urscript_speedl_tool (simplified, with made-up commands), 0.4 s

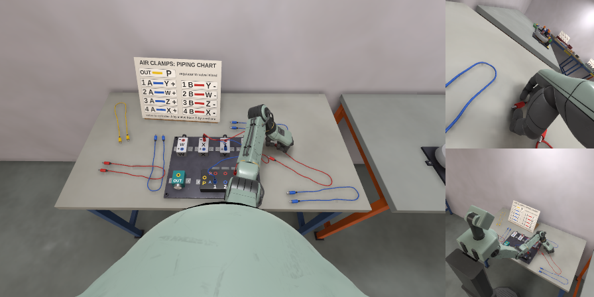R 267 809 554, 0 100 0, 99 0 -15, 15, tips 22 33 128, 23 80 130, 8 53 84, -13 50 76. Base. Head 0 56. Camera 810, 0 83 56, 100 0 0

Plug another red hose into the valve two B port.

speedl(in_tool([0.000, 0.000, -0.007, 0.00, 0.00, 0.00]), a=5)
rq_move(225)
set_thumb([0.000, 0.000, 0.000])
set_index([0.000, 0.000, 0.000])
set_middle([0.002, -0.002, 0.005])
set_ring([0.000, 0.000, 0.000])
set_base([0.000, 0.000, 0.000])
set_head([0.00, 0.00])
